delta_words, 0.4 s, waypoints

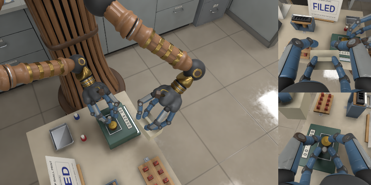R -114 867 425, 48 69 -55, -85 51 -11, 37, tips 0 -28 179, 28 0 178, 0 28 178, -28 0 178. L 53 780 366, -60 67 -44, -80 -53 28, 61, tips 0 39 179, 40 0 179, 2 -42 179, -42 2 180. Camera 995, 2 84 55, 100 -3 0

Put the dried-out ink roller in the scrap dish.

R left 1 down 3 away 1 close 9t500505500i496500500m500496500r504500500 L right 0 close 15t500501500i500500500m475533481r537475480
